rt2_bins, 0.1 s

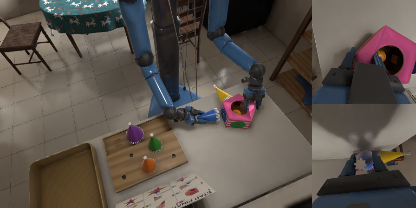R 435 -4 50, 18 82 -54, -98 21 -1, 47. L 503 250 91, 39 -9 -91, -22 -97 0, 54. Base. Camera 900 -361 1094, -53 11 -84, 35 93 -10

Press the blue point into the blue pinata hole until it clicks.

0 128 129 127 129 129 127 133 128 128 128 128 128 128 136 128 128 128
